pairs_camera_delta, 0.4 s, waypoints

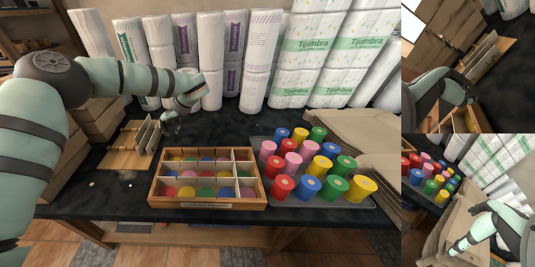R 494 136 173, 5 76 65, 24 -64 73, 81, tips 13 -10 103, 18 89 104, 3 90 105. L -104 -6 562, 6 76 64, 100 -1 -8, 11, tips 13 -28 104, 18 -52 105, 4 -51 105. Base. Head 14 29. Camera 449, -5 -76 -65

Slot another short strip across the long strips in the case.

R: position x=+0 y=+0 z=+0 | L: position x=-124 y=-50 z=+71 rotation rx=+0.5 ry=+0.0 rz=+0.7 grip=+1 thumb thumb_x=+0 thumb_y=+0 thumb_z=+0 index index_x=+0 index_y=+0 index_z=+0 middle middle_x=+0 middle_y=+0 middle_z=+0 | base forward=+0 left=+0 turn_left=+0.0
